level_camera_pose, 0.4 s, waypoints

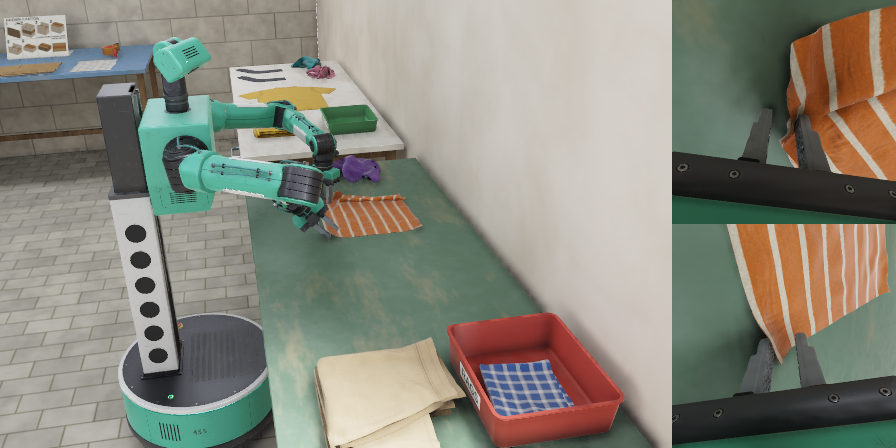R -43 944 1844, 65 74 19, 73 -67 12, 23. L -66 954 2112, 0 100 1, 80 0 -60, 24. Base. Camera 968, -1 45 89, 100 3 0
R489736711565574519573433512023 L483739778500600501580500440024 B500500500

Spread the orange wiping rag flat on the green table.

R485735710561578517577437512024 L481739780500600501580500440048
